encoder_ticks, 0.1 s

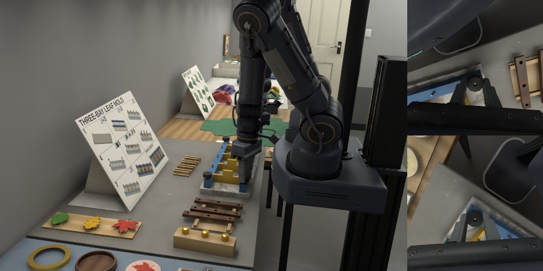R joints -33 29 -54 145 23 12 104, 252 -255 69, 0 0 -100, -61 79 0, 28. L joints -4 34 18 142 -68 31 -118, 259 125 69, 0 0 -100, 41 91 0, 28. Torso joints 589. Base. Camera 191 1263 570, 17 -94 -31, -98 -19 3
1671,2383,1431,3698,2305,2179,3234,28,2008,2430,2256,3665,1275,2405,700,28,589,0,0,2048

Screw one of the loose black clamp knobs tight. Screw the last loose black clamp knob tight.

1652,2397,1407,3698,2385,2187,3354,43,2014,2428,2261,3665,1279,2409,670,43,589,0,0,2048
